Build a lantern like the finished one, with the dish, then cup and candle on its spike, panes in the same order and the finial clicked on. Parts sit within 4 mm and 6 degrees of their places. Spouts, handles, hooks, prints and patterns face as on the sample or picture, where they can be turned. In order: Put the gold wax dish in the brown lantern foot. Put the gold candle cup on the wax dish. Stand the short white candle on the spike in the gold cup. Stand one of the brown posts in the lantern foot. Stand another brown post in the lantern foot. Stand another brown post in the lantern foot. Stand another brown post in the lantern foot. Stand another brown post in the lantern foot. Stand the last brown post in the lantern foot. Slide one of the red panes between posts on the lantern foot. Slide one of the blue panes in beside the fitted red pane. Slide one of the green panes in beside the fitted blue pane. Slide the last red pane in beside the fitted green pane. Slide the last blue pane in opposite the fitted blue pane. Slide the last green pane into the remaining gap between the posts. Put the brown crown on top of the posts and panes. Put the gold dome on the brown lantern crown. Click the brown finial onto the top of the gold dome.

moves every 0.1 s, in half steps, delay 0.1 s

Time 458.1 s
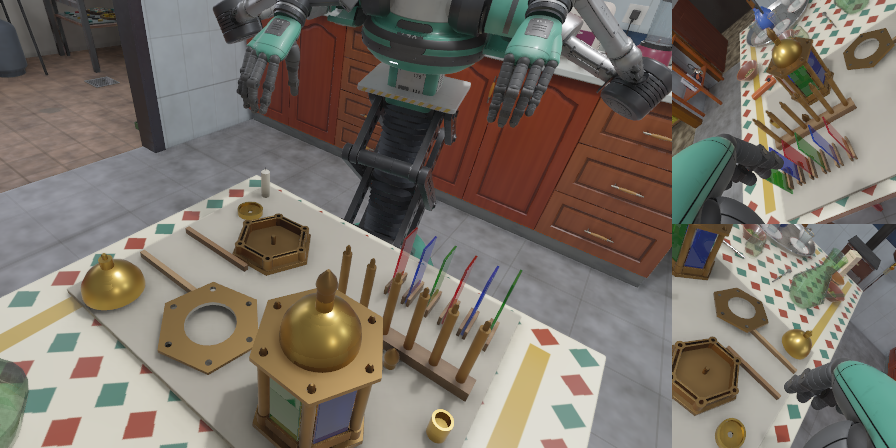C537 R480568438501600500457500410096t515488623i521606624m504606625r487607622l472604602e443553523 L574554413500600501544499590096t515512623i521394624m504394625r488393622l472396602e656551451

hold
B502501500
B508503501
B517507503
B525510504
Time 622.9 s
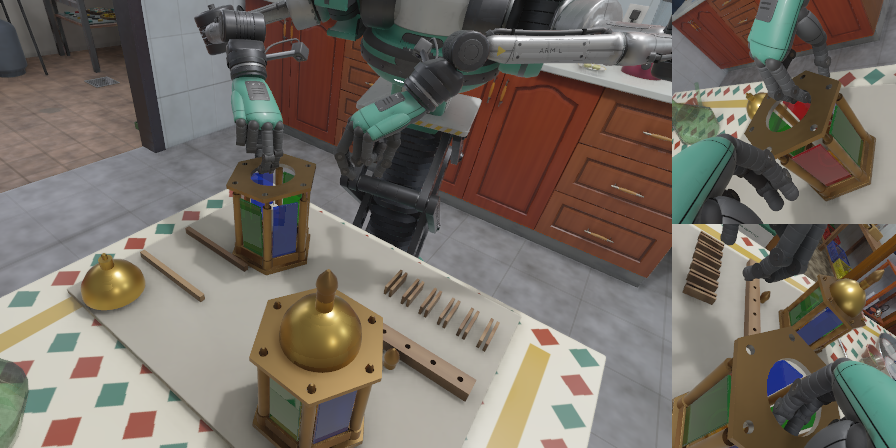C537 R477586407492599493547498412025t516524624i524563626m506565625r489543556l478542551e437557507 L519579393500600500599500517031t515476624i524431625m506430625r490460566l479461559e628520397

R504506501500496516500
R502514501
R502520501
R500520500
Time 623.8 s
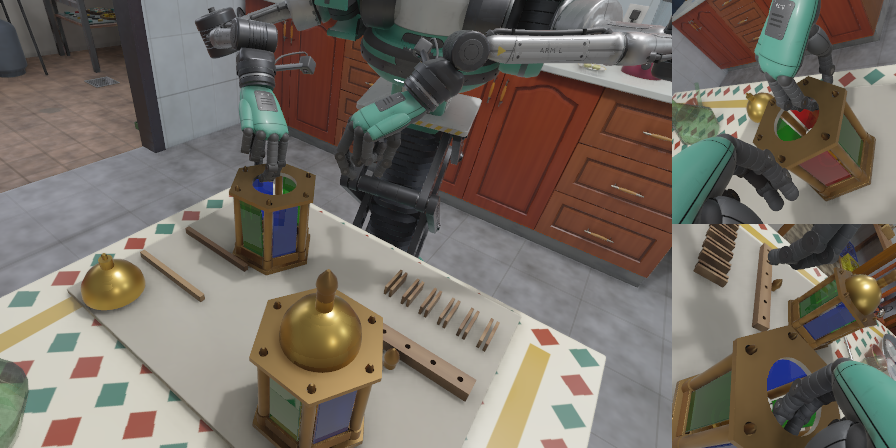C537 R478590407483598493549502413025t515524624i524563626m506565625r489543556l478542551e437558505 L519579393499600500599500517031t515476624i524431625m506430625r490460566l479461559e628520397

Rt500499500i500499500m500499500
Ri500501500m500501500
Rt500499500i500502500m500502500
Rt500500499i500502500m500502500
Rt500499500i500503500m500503500
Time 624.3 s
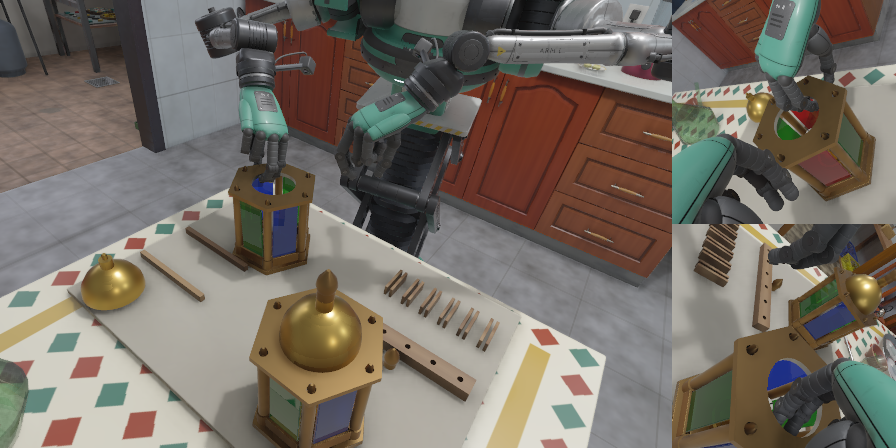C537 R478590407483598493549502413031t515521624i524565626m507568625r489543556l478542551e437558505 L519579393500600500599500517031t515476624i524431625m506430625r490460566l479461559e628520397

Rt500495500i500509500m500507500r500498503l500499503
Rt500497500m500505500r501497504
Rt501500500r500498506l501498506
Ri500501499r500500504
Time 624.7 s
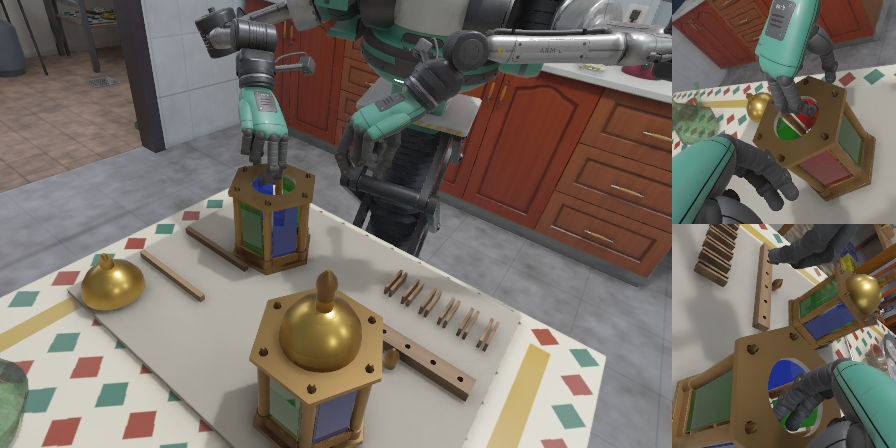C537 R478590407483598493549502413041t514518624i524573626m507573625r490540559l478541554e437558505 L519579393500600500599500517031t515476624i524431625m506430625r490460566l479461559e628520397

R500492500t500502500r500500503l500500503
R500480500r500500502l500500502
R500462500r500500502
R497446497r500500502e494480485
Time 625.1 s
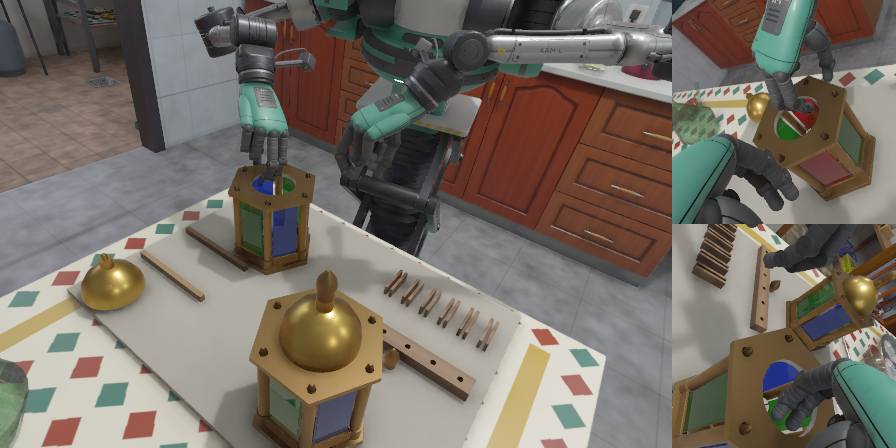C537 R477587407483598493549502413039t515520624i524573625m507573625r490540564l478539558e437557504 L519579393500600500599500517031t515476624i524431625m506430625r490460566l479461559e628520397

R483448486501506498500r500500502l501500501
R462468467501512496500
R441492449501518493500
R424506435501524493500
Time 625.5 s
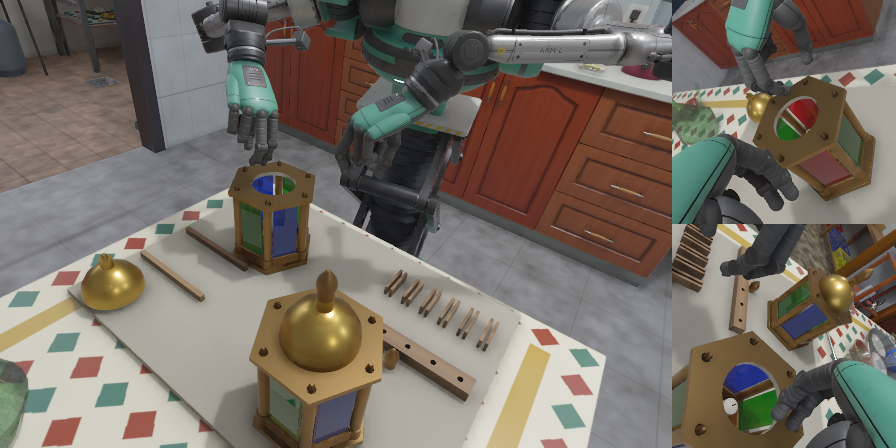C537 R473580403485599494544502410039t515520624i524573625m507573625r490540566l479539559e436555501 L519579393499600500599500517031t515476624i524431625m506430625r490460566l479461559e628520397

R416514429501528493500
R416516426501528493500
R416516426498528493500
R414516428499528494500
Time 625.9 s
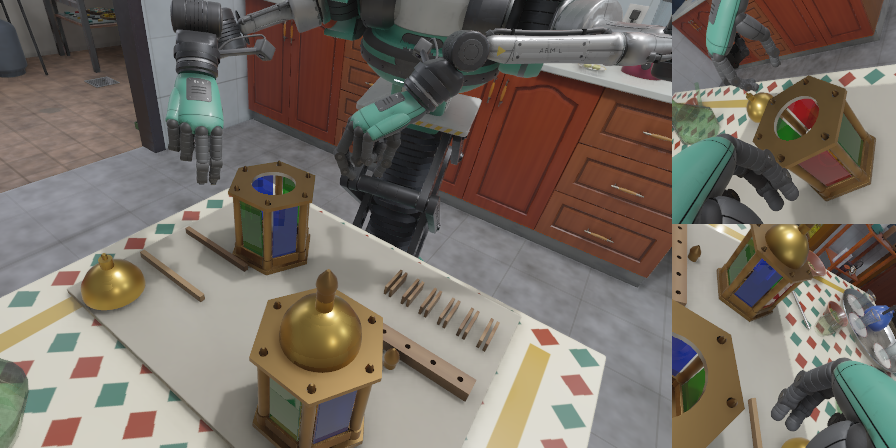C537 R456582388490600498527501404039t515520624i524573625m507573625r490540566l479539559e439556493 L519579393500600500599500517031t515476624i524431625m506430625r490460566l479461559e628520397

R414516428499528494500
R414516428499528494500
R416522426498528493500
R416528429499528494500
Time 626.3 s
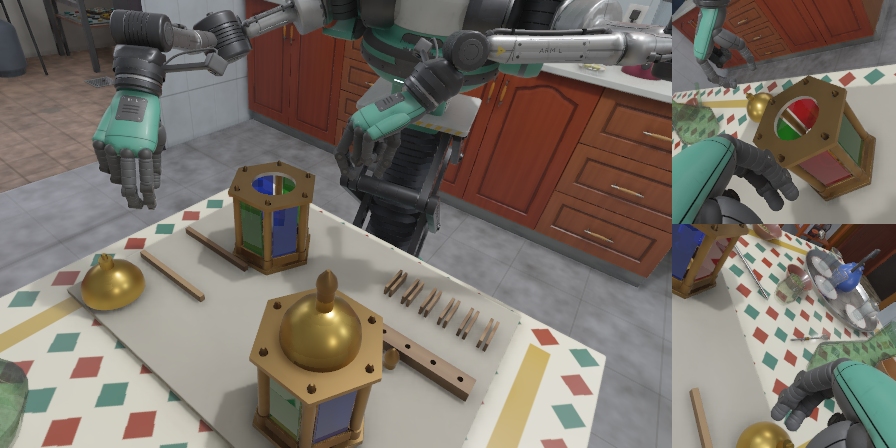C537 R438586373496600500507500400039t515520624i524573625m507573625r490540566l479539559e443556480 L519579393500600500599500517031t515476624i524431625m506430625r490460566l479461559e628520397

R431542442499526494500
R453558459500520497500
R472564477498514499500
R485550490
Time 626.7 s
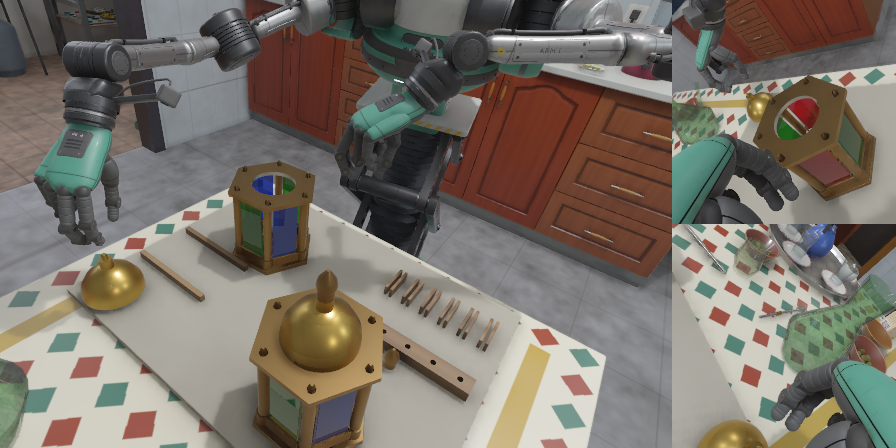C537 R426597362501600501490501400039t515520624i524573625m507573625r490540566l479539559e453552465 L519579393500600500599500517031t515476624i524431625m506430625r490460566l479461559e628520397

R494530498
hold
hold
R500500500
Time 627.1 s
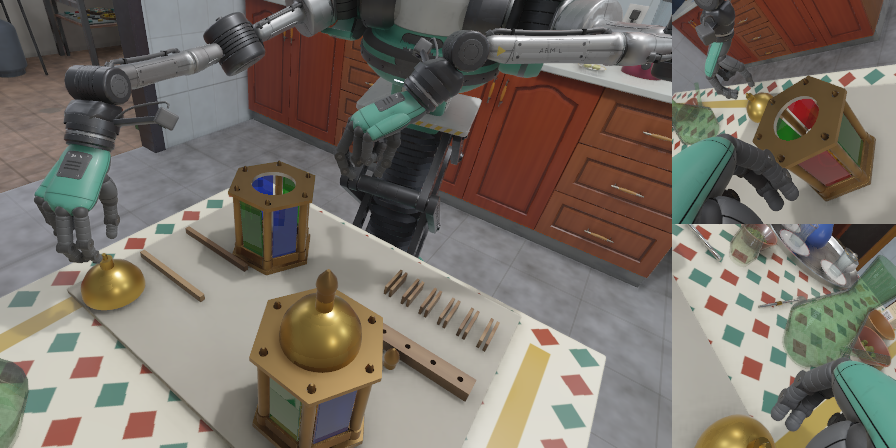C537 R425601361500600500490500401039t515520624i524573625m507573625r490540566l479539559e454553464 L519579393500600500599500517031t515476624i524431625m506430625r490460566l479461559e628520397

hold
R500504500t500505500i500495500m500495500
R501510498t500511500i500490500m500489500
R500520497t500511500i500489500m500488500
R500532497500502503500t500510500i500491500m500495500
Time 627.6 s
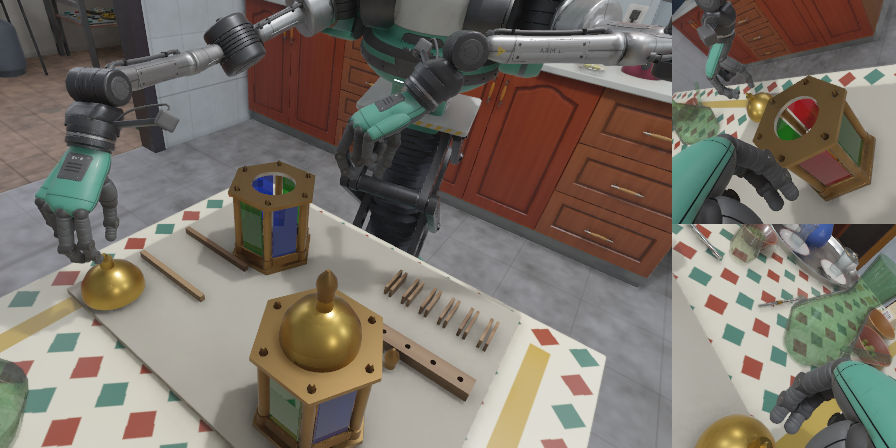C537 R425602361500600500489500401029t515525624i524568625m507568625r490540566l479539559e454554464 L519579393500600500599500517031t515476624i524431625m506430625r490460566l479461559e628520397

R501534498t500503500i500496500m500495500
R501528498t500502500i500497500m500497500
R500516500t501505499m500497499
R500508500t501508497i499497499m499498498r500500498l500500499
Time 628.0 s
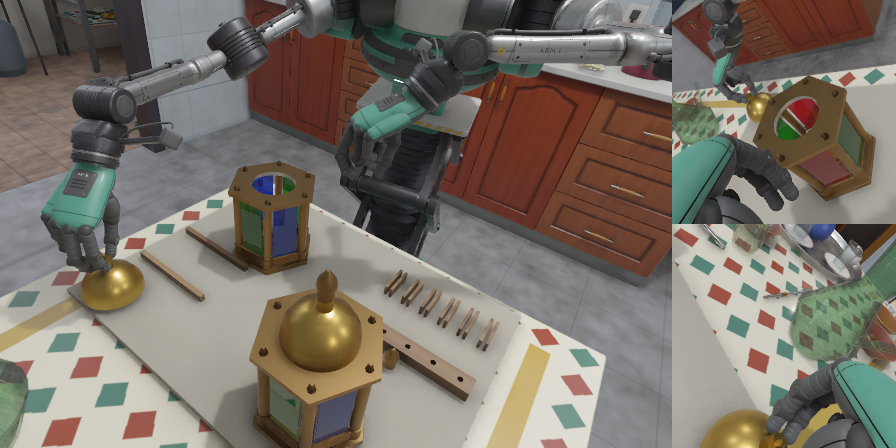C537 R425608361499600500489500401014t515531624i524561625m507560625r490540566l479539559e456555463 L519579393500600500599500517031t515476624i524431625m506430625r490460566l479461559e628520397

Rt501511497i499495499m499496499r500500497l500500497
Rt501511497m500495499r500500497
Rt502512497i499494498r500500497l500500498
Rt502514496i499493498m500495498l500501498
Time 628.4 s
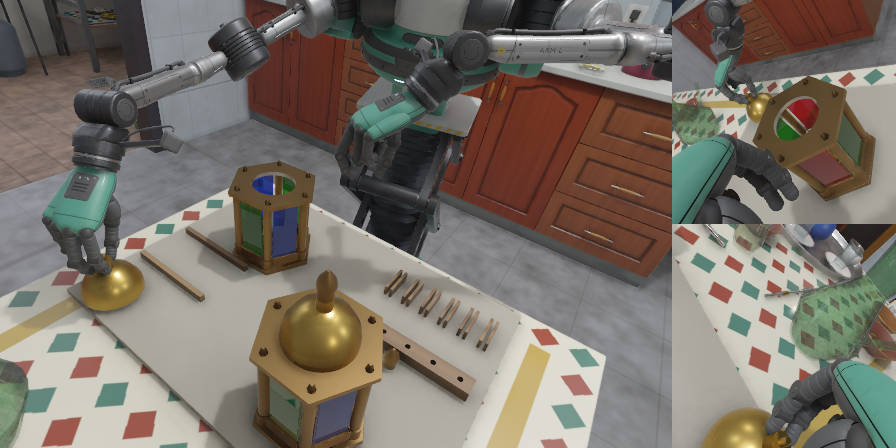C537 R425608361499600500489500401012t515533624i524560626m506559625r490540563l479539557e456555463 L519579393499600500599501517031t515476624i524431625m506430625r490460566l479461559e628520397

Rt502515496m500494498r500501498
R502496501t502516495i498492497r500501498l500501498
R502484501t502517494m499493497r500501497l500501498
R502460501t501513496i498493498m499494498l500501498
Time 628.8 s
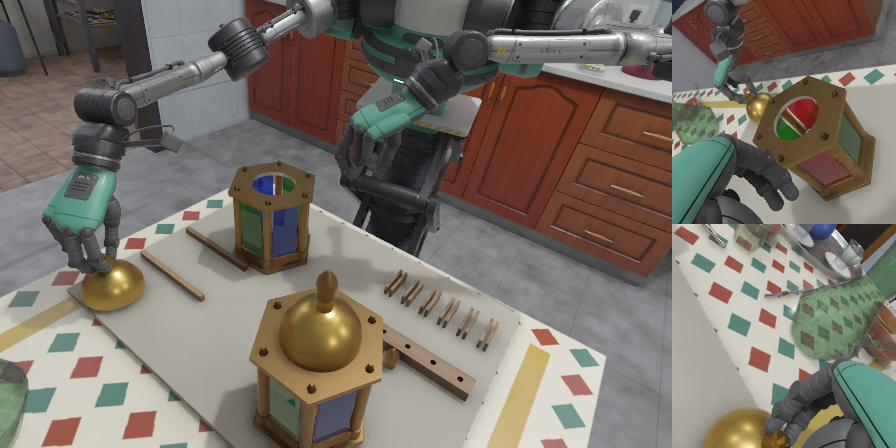C537 R425608361499600500488500401011t515534624i524560625m506559625r490541560l478541554e456556463 L519579393500600500599500517031t515476624i524431625m506430625r490460566l479461559e628520397

R503428503t501508497i499495498m500497498r500501497l500501498e478476511
R512406507t501508498m500497499
R524396515l500500498
R538400523500500497500t501511497i499494498m500496498r500501499
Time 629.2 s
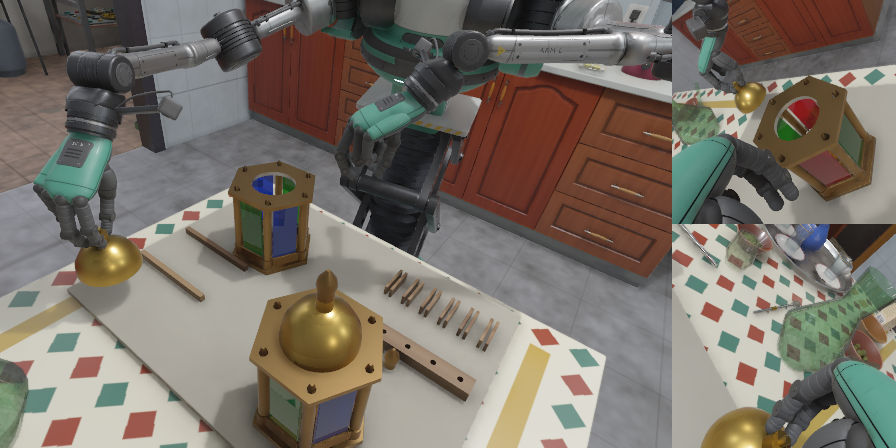C537 R427594362499600500489500401012t515533624i524560625m506559625r490542557l478542552e452552466 L519579393499600500599500517031t515476624i524431625m506430625r490460566l479461559e628520397

R552406532t501514496i498492498m500494498
R567418539
R577432545
R585446551t501512496
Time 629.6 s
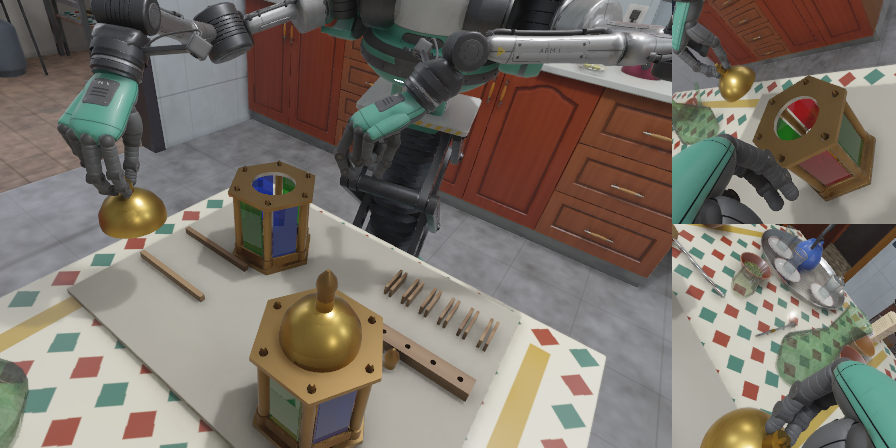C537 R440574370499600499489499401011t515534624i524560626m506559626r490543556l478542551e445551475 L519579393500600500599500517031t515476624i524431625m506430625r490460566l479461559e628520397

R590458555t501509497i499494498m500496498e479502535
R592462554t501508498m500497498e483500530
R595466554t500507498i499495498e490500522
R595466554t500507498m500498499l501500501
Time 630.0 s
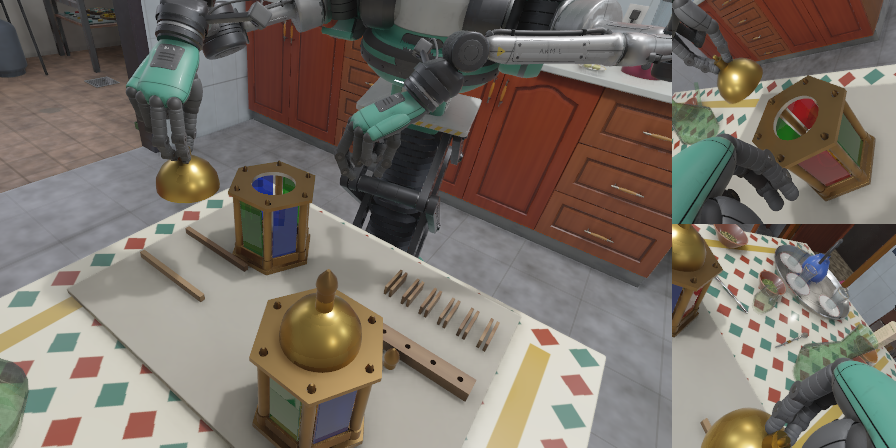C537 R456567380499600500489499401012t515533624i524560626m506559625r490543556l478542551e442551480 L519579393500600500599500517031t515476624i524431625m506430625r490460566l479461559e628521397

R594466556m500497499
R591474553t501510497i499494498m500496499
R586486549t502512496m500495498
R571510540i499493498
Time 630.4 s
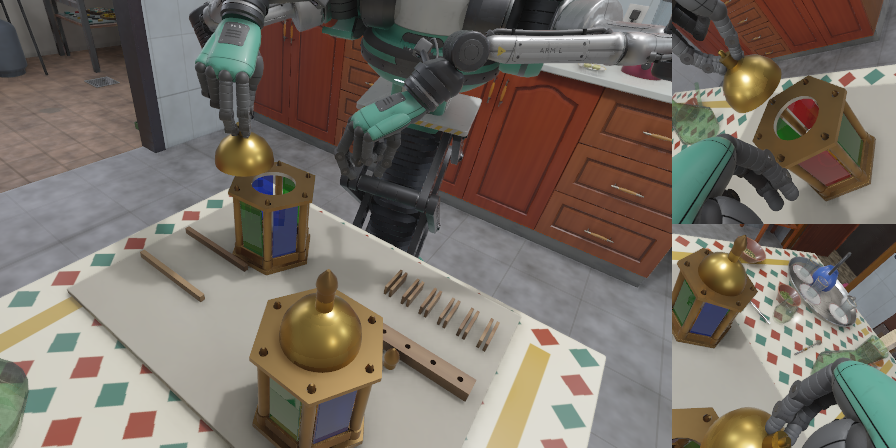C537 R475562391499600500489500401012t514533624i524560625m506559625r490543556l479542551e441551482 L519579393500600500599500517031t515476624i524431625m506430625r490460566l479461559e628520397

R550538527t501511497l500500499
R526550516
R509544508
R502528501
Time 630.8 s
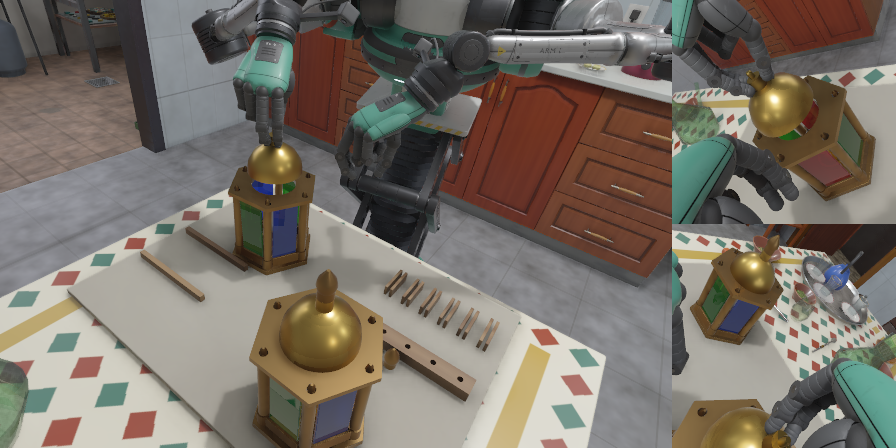C537 R484570396500600500489500401011t514533624i524559625m506559625r490543556l478542551e442556485 L519579393500600500599500517031t515476624i524431625m506430625r490460566l479461559e628520397

Rt501510497m500496498
Ri498494498
Rt501509498m500497499
hold
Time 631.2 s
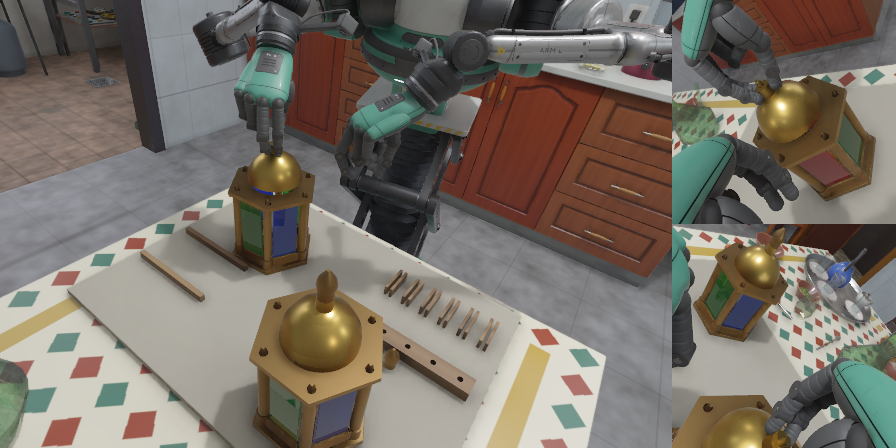C537 R484572396500600500489500401012t514533624i524559626m507559625r490543556l478542551e442557485 L519579393499600500599500517031t515476624i524431625m506430625r490460566l479461559e628520397

R499502502i499494498
R497508503
R497512503t501508498i499495499
R499514502t501507498m500498499l500500501
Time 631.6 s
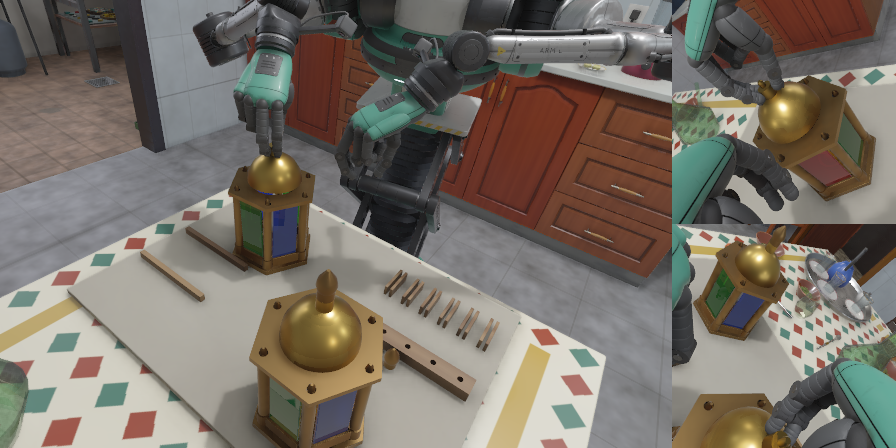C537 R483573396500600500489500401012t514533625i524560626m507559625r490543556l478542551e442557486 L519579393500600500599500517031t515476624i524431625m506430625r490460566l479461559e628520397

R500512500t501506498i499496498r500500501
R500506500t501504499r500499502l501499502
Rt501504499i499497499m500499500r500499503l501499503
Rt501508498i499496499m500498500
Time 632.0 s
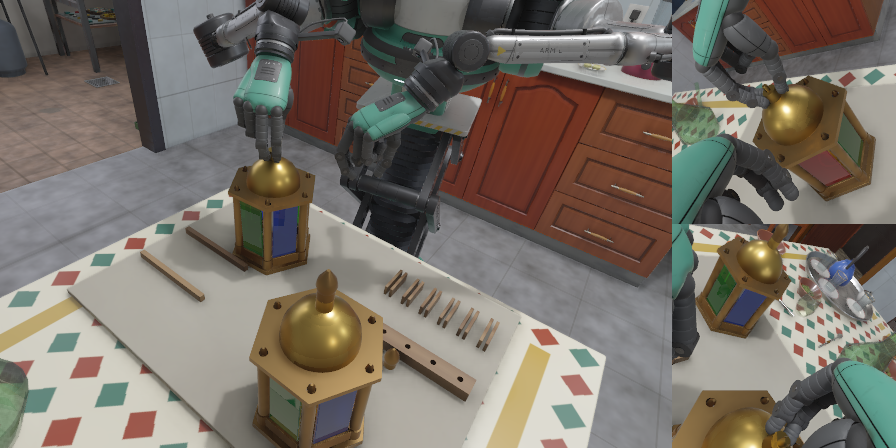C537 R483575396500600500489500401012t515532624i524560625m507559625r490542558l479541552e442558487 L519579393499600500599500517031t515476624i524431625m506430625r490460566l479461559e628520397

Rt502512496i499493498m500496498r499500500l500500501
Rt501506498i500497499m500498499r500500499l500500499 Lt500504500i500496500m500496500
Rt500499500i500500499m500500499
Rt500498500i500501500m500501500
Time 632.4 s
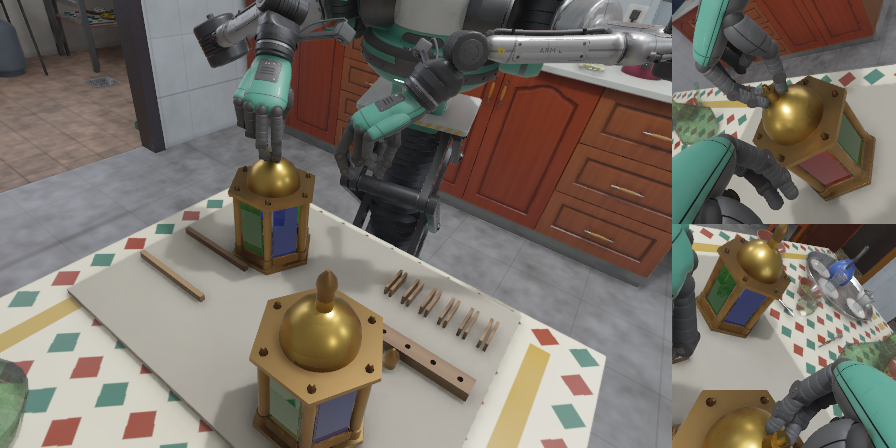C537 R483575396500600500489500401012t515532624i524560625m507559625r490542559l478541553e442558487 L519579393500600500599500517035t514478624i524428625m506428625r490460566l479461559e628520397

Rt500498500i500502500m500502500
Rt500498500i500503500m500503500 Li500499500m500499500
Rt500497500i500503500m500503500
Rt500493500i500507500m500508500r500500502l500500502
Rt500495500r500499505
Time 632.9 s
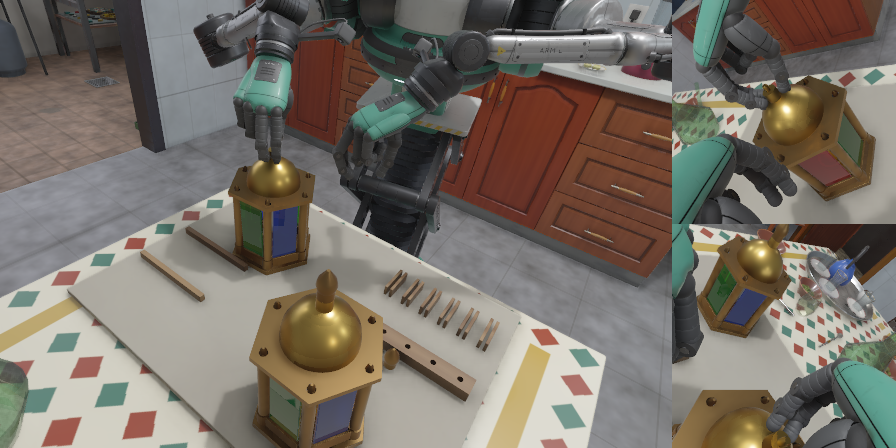C537 R483575396500600500489500401019t515529624i524563625m507563625r490542558l478541553e442558487 L519579393500600500599500517039t514480624i524426625m507426625r490460566l479461559e628520397

Rl501498503
Rr500499504l501498503
R500492500l501499503 L500498497500502500500
R500478500r500500502l500500502 L502494491498504499500
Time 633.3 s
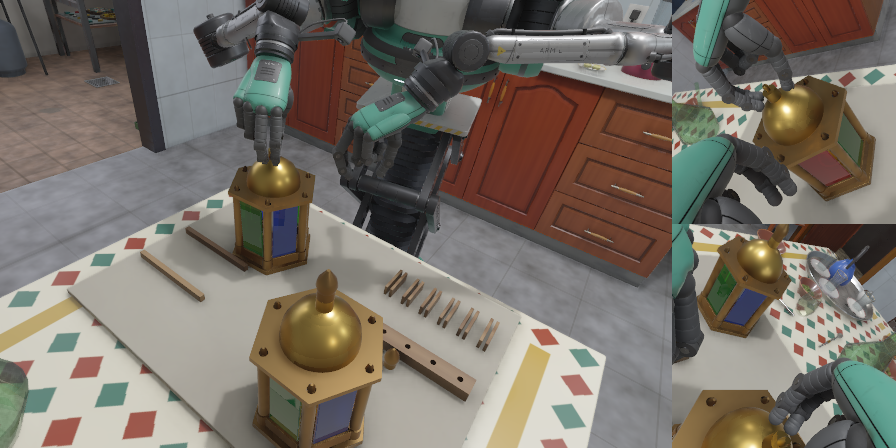C537 R483575396500600500489500401030t515524624i524569625m507569625r490541564l479539556e442558487 L519579393500600500599500517039t514480624i524426625m507426625r490460566l479461559e628520397

R500458500 L506500477497508500500
R499440502500498500500l500500501e494472485 L511512458496514502500
R488442508500490500500l500500501 L519528435494520501500
R470464522499480502500l500500501 L523536418492524501500
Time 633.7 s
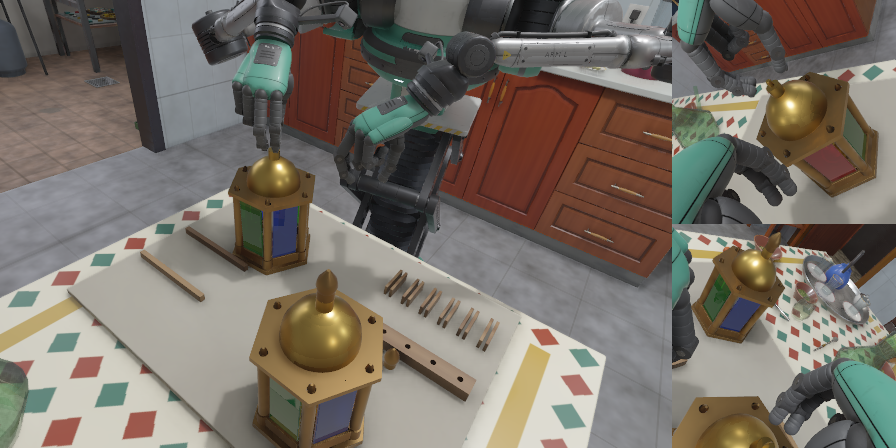C537 R483567396500600500489500401030t515524624i524569625m507569625r490541565l479539558e441555484 L520580389499600499599501511039t514480624i524426625m507426625r490460566l479461559e629522398

R451490532499470502500 L525540409492528501500
R442508540499462502500 L523542408490530502500
R438518542499460502500 L524542406490530502500
R436522544499460502500 L526542408490530502500e475532493
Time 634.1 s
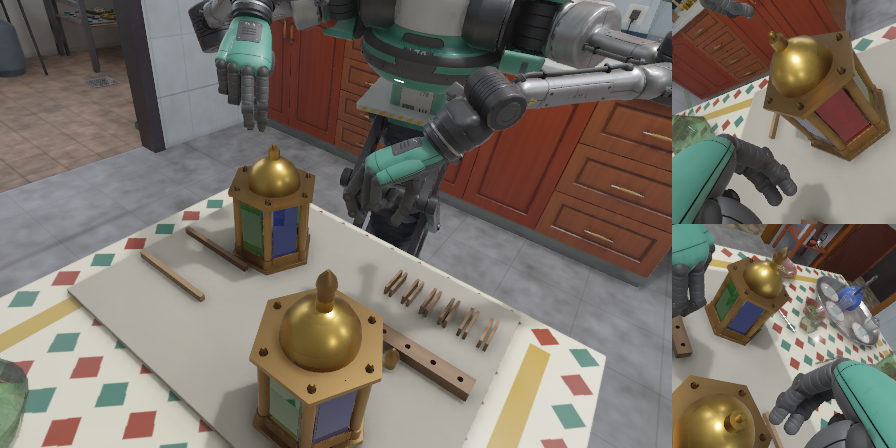C537 R475564402499600499509499400030t515524624i524569625m507569625r490541565l479539559e437552494 L525588371498600494600501492039t514480624i524426625m507426625r490460566l479461559e629529397

R436522544499460502500 L527542406489530501500
R436520544497458503500 L526542405489530501500
R436522544499458504500 L525542409489528501500
R436522544500458503500 L522538415490526502500
